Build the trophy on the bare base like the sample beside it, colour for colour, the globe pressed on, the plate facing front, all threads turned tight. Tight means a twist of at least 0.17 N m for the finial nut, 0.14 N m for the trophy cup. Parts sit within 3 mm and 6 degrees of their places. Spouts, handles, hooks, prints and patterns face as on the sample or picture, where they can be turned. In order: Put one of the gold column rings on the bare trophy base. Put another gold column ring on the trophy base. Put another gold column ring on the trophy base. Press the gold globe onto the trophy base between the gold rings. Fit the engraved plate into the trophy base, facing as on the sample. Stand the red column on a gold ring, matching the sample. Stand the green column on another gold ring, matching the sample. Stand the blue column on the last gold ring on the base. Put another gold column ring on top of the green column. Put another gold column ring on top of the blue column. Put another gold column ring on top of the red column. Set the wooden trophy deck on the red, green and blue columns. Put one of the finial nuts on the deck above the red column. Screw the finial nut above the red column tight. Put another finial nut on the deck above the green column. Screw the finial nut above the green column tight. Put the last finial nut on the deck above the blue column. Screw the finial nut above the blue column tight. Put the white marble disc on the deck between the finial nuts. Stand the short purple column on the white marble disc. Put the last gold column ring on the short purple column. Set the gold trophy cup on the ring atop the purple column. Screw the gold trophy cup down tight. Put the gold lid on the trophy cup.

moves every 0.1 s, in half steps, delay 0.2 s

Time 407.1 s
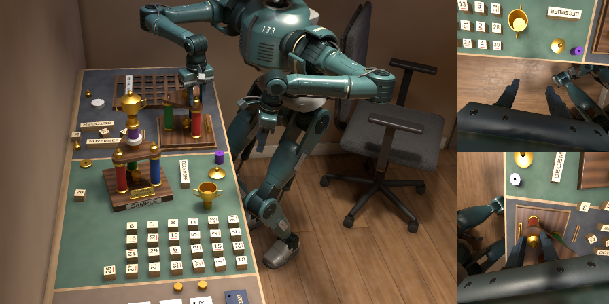C537 R484760661502600499422501437031e441712723 L535754594485599500501501600054e617703600

R500500500498388499500
R500500500498402499489
R500500500500480500500
R500500500500562500500
R500500500502602501500
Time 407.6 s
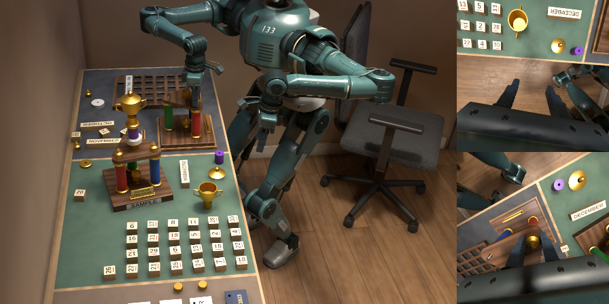C537 R484760661503600500496500400025e441714723 L535754594485599499501501600054e617703600

R500500500502610501500
R500500500502610501495
R500500500502612499500e499488502
R500500500502608499500
R500502500502608499500
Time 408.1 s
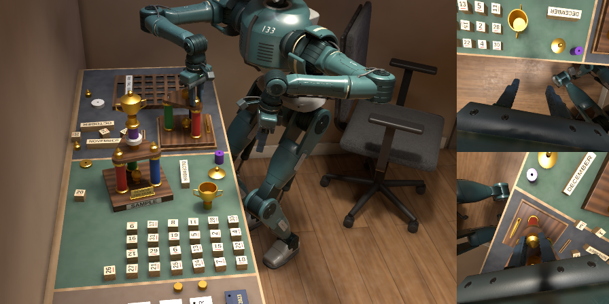C537 R484760661502600499415502448024e441712723 L535753593485599499501501600054e617703600

R500502500502610499500
R500502500502604499500
R500502500502566501500
R500500500500526500500
hold
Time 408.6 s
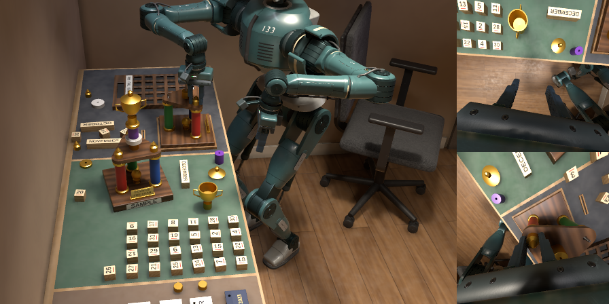C537 R484760661502600499405502532024e441710723 L535754594485599500501501600054e617703600

hold
R502500501500454500510
R502500501500410500507
R500500500498392499500
R498500499498390499500
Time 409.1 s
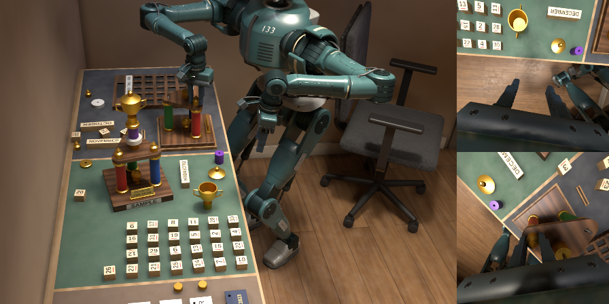C537 R484760661502600500401502512031e441711723 L535754593485599500501501600054e617703600

R500500500498390499500
R502500501498390499500
R500500500498390499500
R500500500498390501500
R500500500498390501500
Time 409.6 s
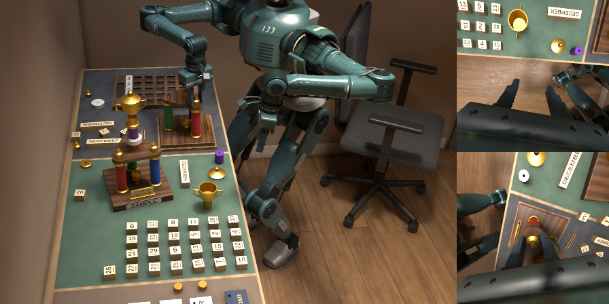C537 R484760661503600500437501423031e441713723 L535754593485599500501501600054e617703600

R500500500498404499489
R500500500500480500500
R500500500502560501500
R500500500502602501500
R500500500502612499500
